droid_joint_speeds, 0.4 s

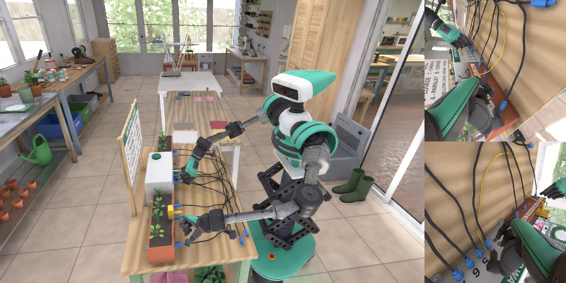R joints 64 11 -58 77 37 -67 -63, 637 25 75, 70 -28 -65, -5 90 -43, 15, tips 16 25 106, 18 67 108, 7 43 74, -10 40 65, -22 40 58. L joints 64 59 -57 64 109 -56 -119, 641 411 71, 64 14 -76, 0 98 17, 12, tips 18 -28 106, 17 -66 108, 6 -44 69, -10 -40 62, -22 -40 55. Torso joints 237. Base. Camera 639 1030 864, -14 -86 -49, -99 14 3

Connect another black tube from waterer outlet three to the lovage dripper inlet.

[-0.23, 0.48, 0.15, 1.04, -0.22, -0.47, 0.68, 0.87, 0.003, 0.006, -0.001, 0.000, 0.000, 0.000, 0.000, 0.000, 0.000, 0.000, 0.000, 0.003, 0.001, -0.004, 0.005, -0.20, 0.73, 0.05, 1.07, -0.11, 0.36, 0.83, 0.88, 0.000, 0.000, 0.000, 0.000, 0.000, 0.000, 0.000, 0.002, 0.007, 0.000, -0.002, 0.006, -0.001, -0.003, 0.005, 0.000, -0.001, 0.000, 0.001]
